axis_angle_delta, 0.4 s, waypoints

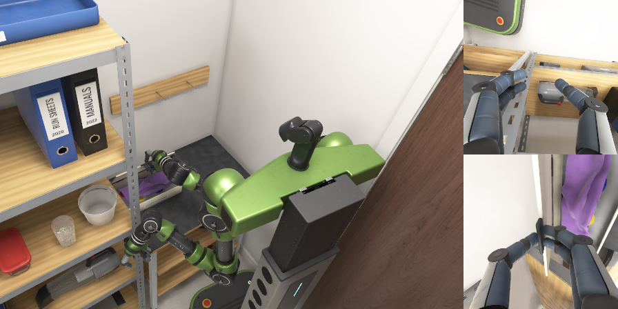R 605 273 965, 65 23 -72, -72 -10 -68, 3, tips 0 -10 144, 12 11 146, -12 10 146. L 243 460 833, 0 0 -100, -17 99 0, 45, tips 0 32 146, 12 -31 147, -12 -31 147. Camera -503 669 2295, 55 -42 -72, -48 -86 14

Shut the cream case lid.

right position: -7.1 -1.0 -7.6; rotation: 0.11 -0.99 -0.01 9.2; gripper: 0.0; thumb: 0.0 0.5 -0.2; index: 0.0 -0.4 -0.1; middle: 0.0 -0.6 -0.2
left position: 0.0 0.0 0.0; rotation: 0.22 -0.97 -0.07 0.3; gripper: 4.5; thumb: 0.0 0.0 0.0; index: 0.0 0.0 0.0; middle: 0.0 0.0 0.0
